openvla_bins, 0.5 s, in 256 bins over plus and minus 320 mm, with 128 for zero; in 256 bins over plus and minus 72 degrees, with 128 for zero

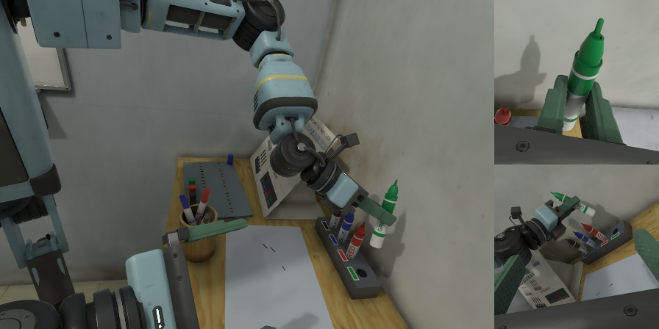R 2 130 299, 83 -9 55, 27 93 -26, 110. L 259 96 494, 84 54 1, -11 20 -97, 19. Base. Camera 503, 11 -87 -49

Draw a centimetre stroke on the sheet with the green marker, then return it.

128 128 128 128 128 128 255 115 121 120 54 79 149 0 128 128 128
